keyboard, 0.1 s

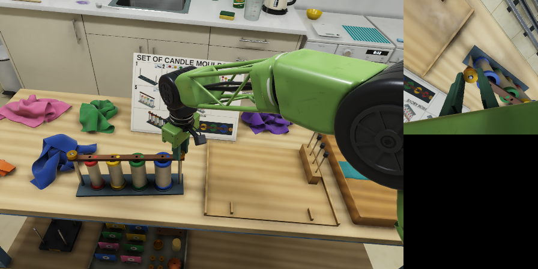R -18 613 558, 0 100 0, -57 0 -82, 27. Base. Camera 760, 5 68 73, 100 -8 0

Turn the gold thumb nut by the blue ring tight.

> z11
